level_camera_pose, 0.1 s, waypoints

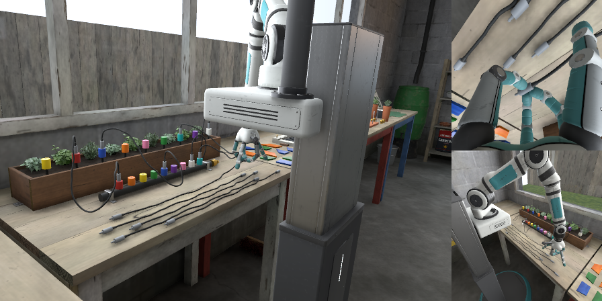R 109 408 1380, 0 100 0, -75 0 66, 9, tips 0 -13 132, 101 -32 139, 7 11 132, -7 11 132, -100 -32 140. Base. Camera 455, 1 25 97, 100 -5 0
R527602595500600500425500566009t500500500i500500500m500500500r500500500l500500500 B500500500

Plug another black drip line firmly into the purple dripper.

R526591603500600500425500566000t500509494i493502504m496492494r505493494
